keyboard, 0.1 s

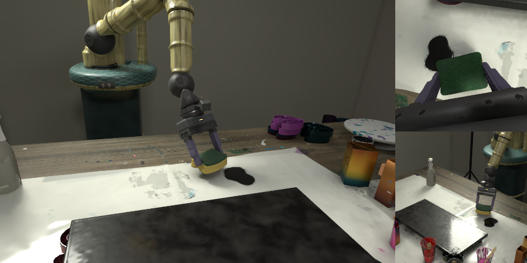R 48 351 675, 39 82 -41, -72 -1 -69, 79. Camera 402, 2 38 93, 100 -4 0

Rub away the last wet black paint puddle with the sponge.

> d19 f4 w1 q1 x1
